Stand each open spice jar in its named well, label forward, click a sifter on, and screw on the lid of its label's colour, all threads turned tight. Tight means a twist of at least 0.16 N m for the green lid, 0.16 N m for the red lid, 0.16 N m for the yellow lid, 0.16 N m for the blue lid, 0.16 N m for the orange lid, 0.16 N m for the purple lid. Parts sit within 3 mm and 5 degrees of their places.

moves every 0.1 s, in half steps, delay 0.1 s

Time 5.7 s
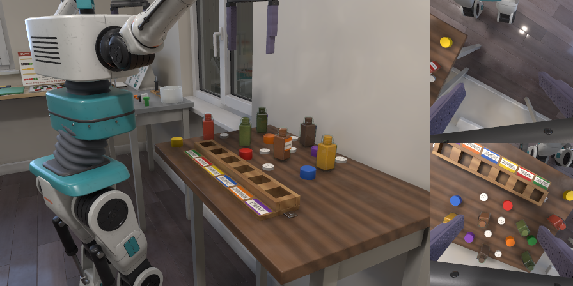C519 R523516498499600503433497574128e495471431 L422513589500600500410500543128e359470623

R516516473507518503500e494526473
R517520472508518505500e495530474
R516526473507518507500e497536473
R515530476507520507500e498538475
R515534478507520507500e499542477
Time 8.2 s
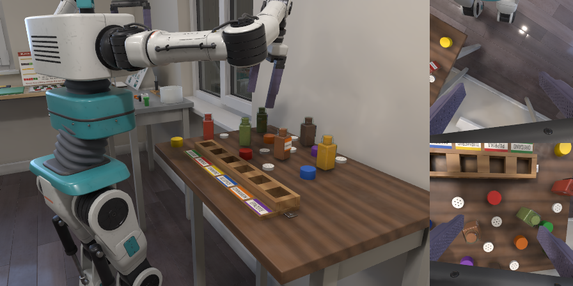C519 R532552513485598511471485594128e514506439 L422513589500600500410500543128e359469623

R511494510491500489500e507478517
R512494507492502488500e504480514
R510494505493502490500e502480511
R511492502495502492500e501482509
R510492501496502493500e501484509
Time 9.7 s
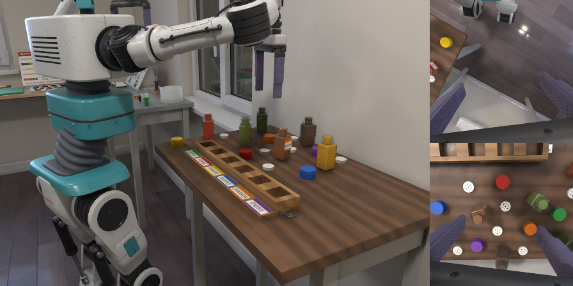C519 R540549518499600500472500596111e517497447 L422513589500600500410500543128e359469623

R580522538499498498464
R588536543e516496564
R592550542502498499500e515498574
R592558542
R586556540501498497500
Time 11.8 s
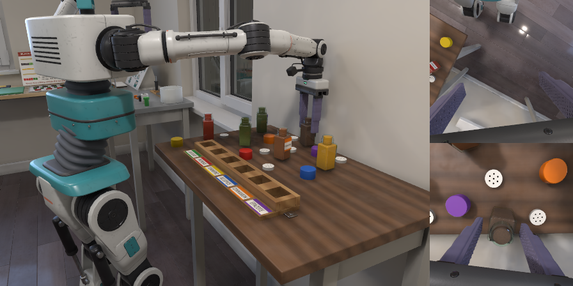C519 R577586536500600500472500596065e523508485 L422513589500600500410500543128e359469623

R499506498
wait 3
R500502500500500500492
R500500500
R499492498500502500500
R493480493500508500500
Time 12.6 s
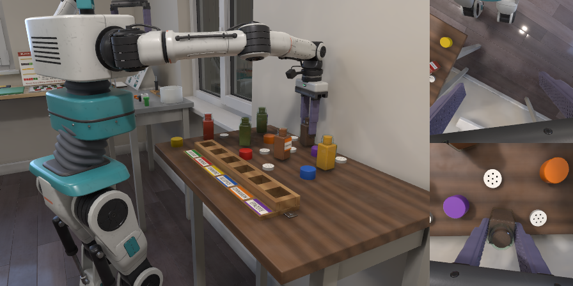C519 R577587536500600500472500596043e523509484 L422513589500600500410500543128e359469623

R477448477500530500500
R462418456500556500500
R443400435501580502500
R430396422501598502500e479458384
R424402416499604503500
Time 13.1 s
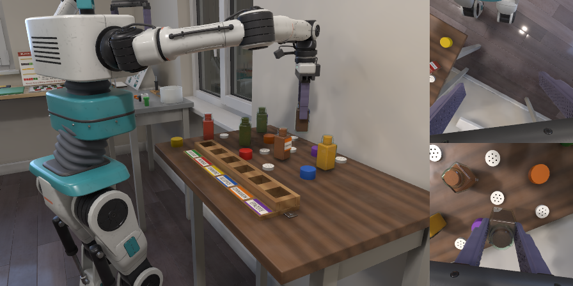C519 R567568524501600500522499598043e523501466 L422513589500600500410500543128e359469623

R422418414501606504500
R424448413499606503500
R424478413499606503500
R425502415499608503500
R425522415499608503500
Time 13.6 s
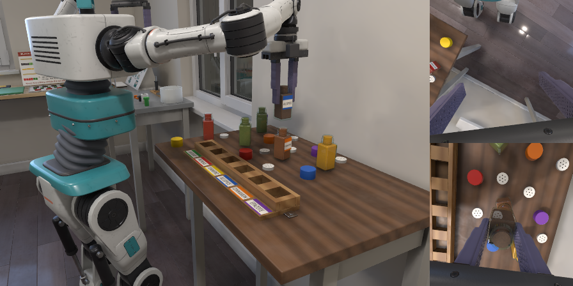C519 R546553501501600500594499533043e513502438 L422513589500600500410500543128e359469623

R424540413501606502500
R424554413501606502500e425578422
R424562416499606503500e415574429
R427564421499602503500e406544433
R438558431499588503500e403508437
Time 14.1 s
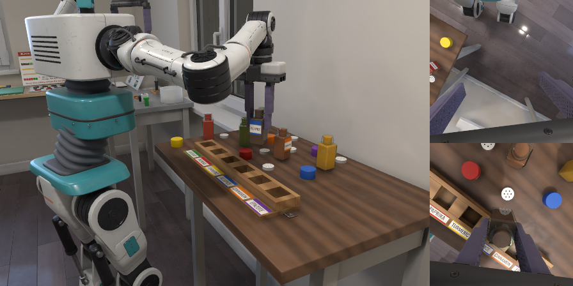C519 R525567477501600501578500437043e494521415 L422513589500600500410500543128e359469623

R451548444499570503500e415490450
R472532468498540501500e452486474
R490516488500516500500
R499506498500504500500
hold
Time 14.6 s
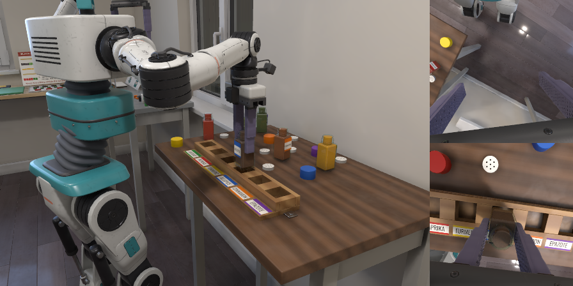C519 R516577467500600500543500410043e476521404 L422513589500600500410500543128e359469623

hold
R500498500
hold
R499500498
R497502499500502500500
R497504499
R500508500
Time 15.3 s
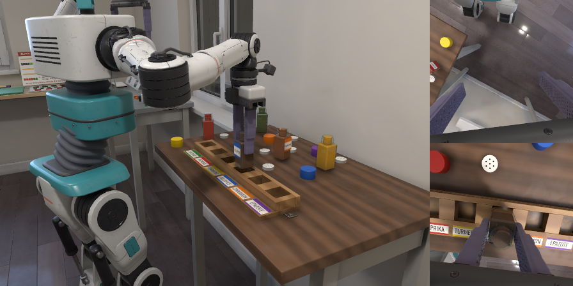C519 R516577467500600500542500409043e476521404 L422513589500600500410500543128e359469623

R500510500
R500510500
R500508500
R500508500
R500508500
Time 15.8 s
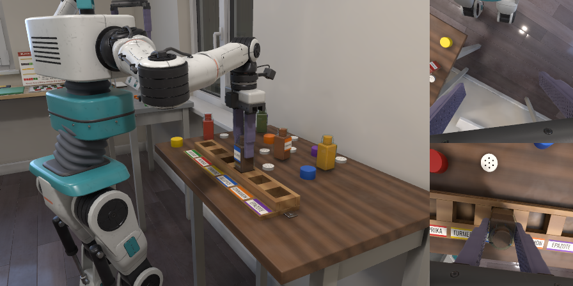C519 R516580467500600500542500409043e475520404 L422513589500600500410500543128e359469623

R500508500
R500510500
R500510500
R500508500
R500508500
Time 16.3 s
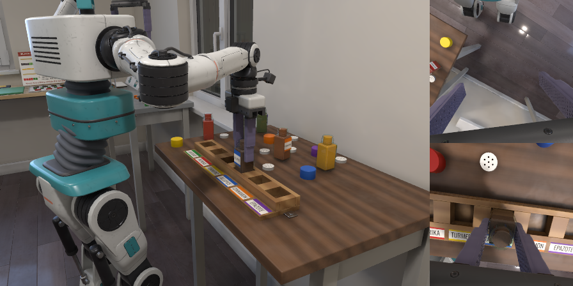C519 R516583467500600500543500409043e475520404 L422513589500600500410500543128e359469623

hold
hold
hold
R500500500500500500522
hold
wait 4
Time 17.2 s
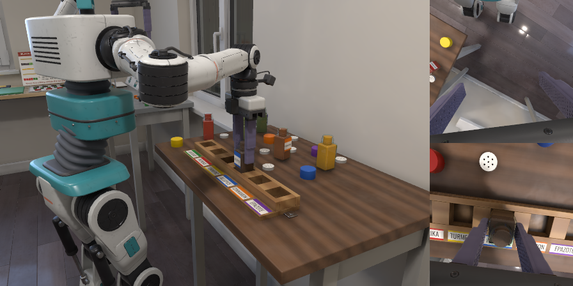C519 R516584467500600500542500409057e475520404 L422513589500600500410500543128e359469623

hold
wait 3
R499492498
R499478498
R500452500e504508502
R501430502e513498506
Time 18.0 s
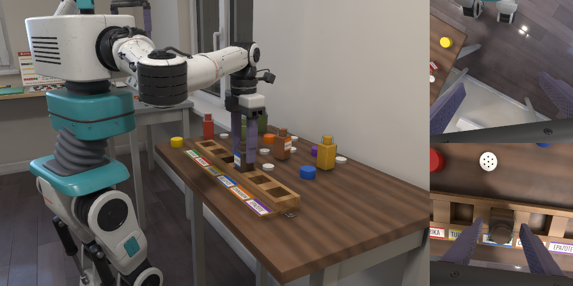C519 R516581467500600500542500409065e475520404 L422513589500600500410500543128e359469623

R504432507500498500500e522480507
R512448514e527470509
R531472537498494501500e557466525
R551492560498488501500
R566500576500484500500
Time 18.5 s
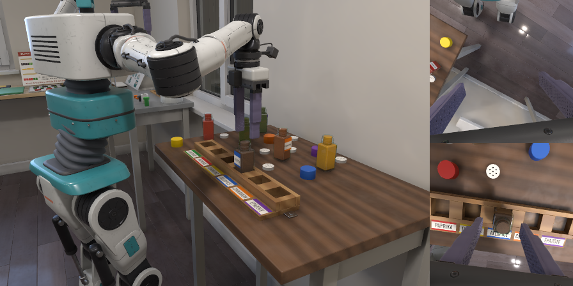C519 R520566471501600500545500411065e483515407 L421513589500600500410500543128e359469623

R575500585502484499500
R576500587500484500500
R576500587500482500500
R571504583501484497500
R563506571501486497500e547490572
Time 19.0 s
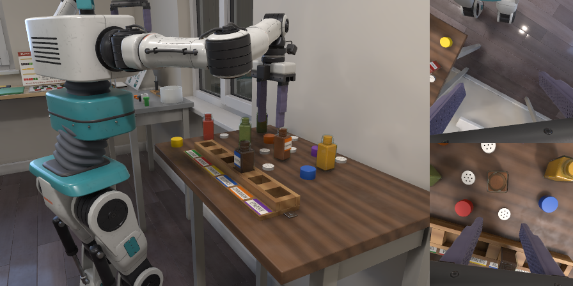C519 R539566494499600500558500419065e507511427 L422513589500600500410500543128e359469623

R542506546501490497500e527490549
R523506523
R510504508
hold
hold
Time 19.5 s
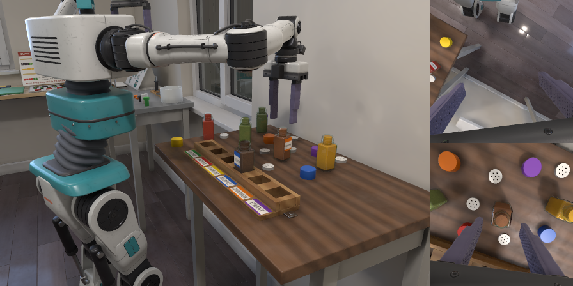C519 R549568505500600500564500423065e515509439 L422513589500600500410500543128e359469623

hold
hold
R500502500500498500500
R500508500
R501528502
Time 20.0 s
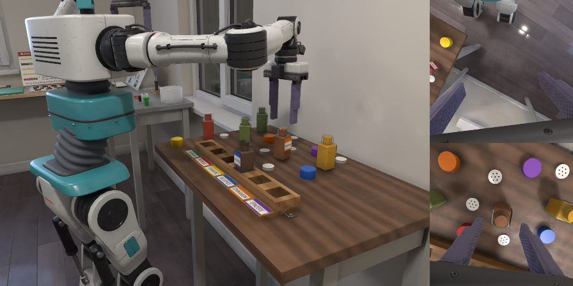C519 R549568505500600500565500424065e515509439 L422513589500600500410500543128e359469623

R503550501
R502568499500498500500
R502574499
R500556500
R500530500500498500471
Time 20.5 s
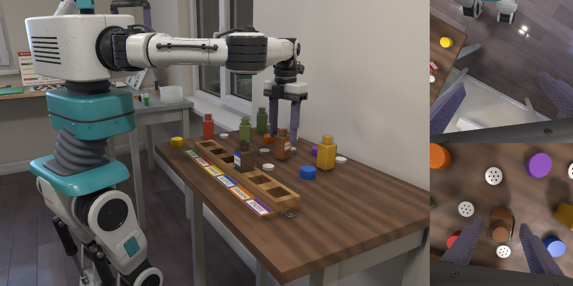C519 R549584505500600499565500424065e515512439 L422513589500600500410500543128e359469623

R500514500
R500506500
hold
R500500500
hold
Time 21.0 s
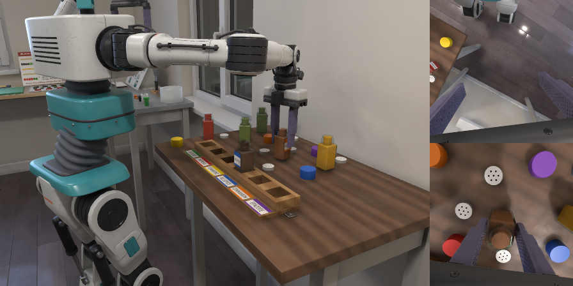C519 R549587505500600500566500425043e515513439 L422513589500600500410500543128e359469623

hold
hold
R500500500502500499492
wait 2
R496492493500508500500
R491478479500520500500
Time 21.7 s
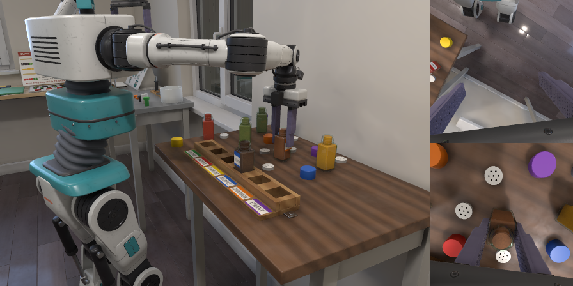C519 R549587505500600500566500425043e515512439 L422513589500600500410500543128e359469623

R479448454500544500500
R467420428501568502500
R461404411501584502500
R457400401499592503500
R455416398498596501500
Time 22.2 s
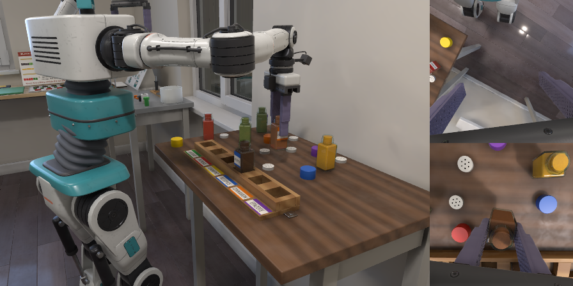C519 R543571490501600501522501402043e505511425 L422513589500600500410500543128e359469623

R455440398498598501500e430514441
R455470398499598503500e425512444
R453498399499596503500e407490439
R458528406498588501500e396466446
R465552420498576501500e407468460
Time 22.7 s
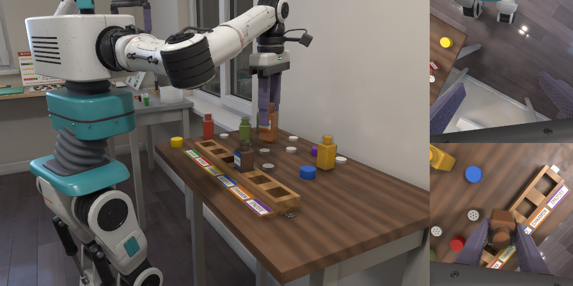C519 R531558462500600501435501424043e483512407 L422513589500600500410500543128e359469623

R478570448498550501500e437488477
R490576473500524500500e467498490
R496556491500510500500e488504496
R499528498500502500500e496504498
R500510500
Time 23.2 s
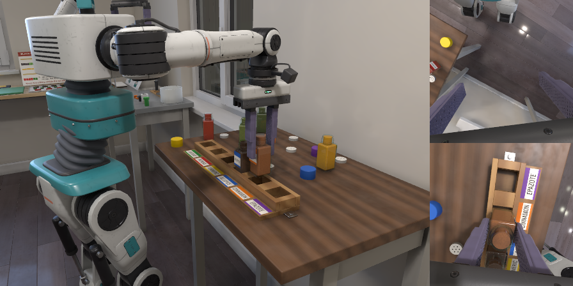C519 R525575450500600500410500457043e468508401 L422513589500600500410500543128e359469623

hold
hold
hold
R500500500
R498502501
R498504501500498500500
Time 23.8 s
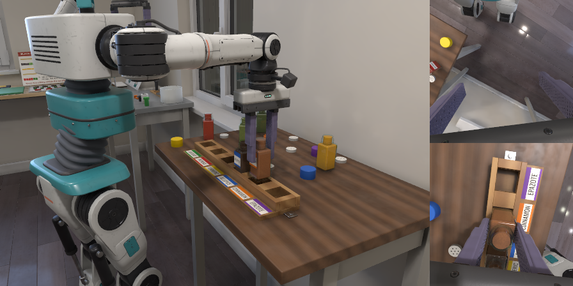C519 R525577450500600500410500457043e468508401 L422513589500600500410500543128e359469623

R499506498
R499508498
R500510500
R500510500
R500508500
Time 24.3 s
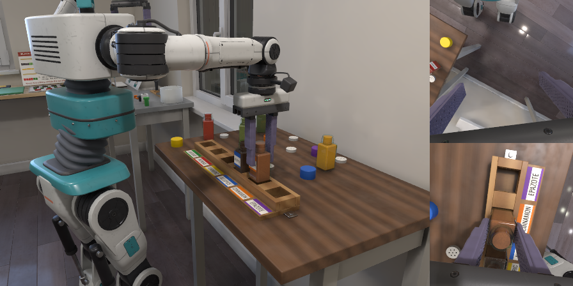C519 R525580450500600500410500456043e468508401 L422513589500600500410500543128e359469623

R500508500
R500508500
R500508500
R500510500
R500510500
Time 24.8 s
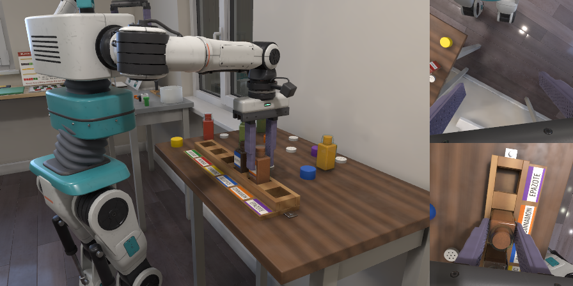C519 R525582450500600500410500456043e468508401 L422513589500600500410500543128e359469623

R500508500
R500506500
hold
hold
R500500500500500500522
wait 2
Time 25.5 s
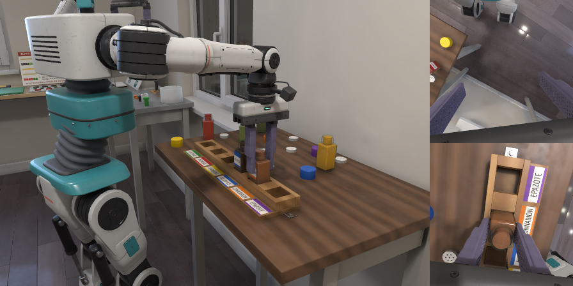C519 R525584450500600500410500456043e468508401 L422513589500600500410500543128e359469623

hold
hold
hold
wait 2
R500490500
R500476500
